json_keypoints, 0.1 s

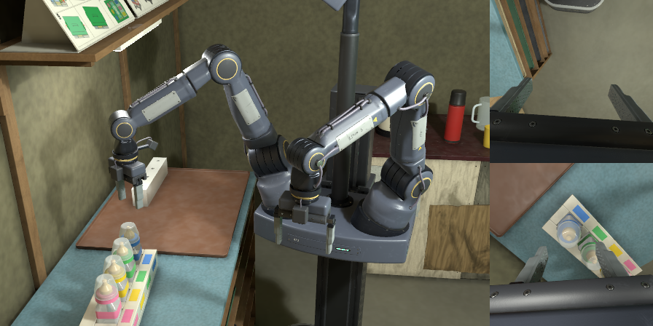R 361 -514 254, 0 0 -100, 35 94 0, 68. L 445 15 279, 0 0 -100, 0 100 0, 110. Base. Camera 1516 303 988, -84 -34 -41, -37 93 -1
{"right": {"points": [361.3, -513.8, 374.0, 345.7, -555.5, 254.1, 376.9, -472.8, 253.9]}, "left": {"points": [445.4, 14.5, 399.5, 445.1, 79.8, 279.6, 445.1, -50.2, 279.3]}, "base": [0.0, 0.0, 0.000]}

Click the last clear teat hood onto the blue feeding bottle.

{"right": {"points": [340.3, -492.1, 394.5, 324.3, -533.5, 274.6, 355.5, -450.8, 274.4]}, "left": {"points": [445.3, 14.6, 399.4, 445.1, 79.8, 279.5, 445.1, -50.2, 279.3]}}
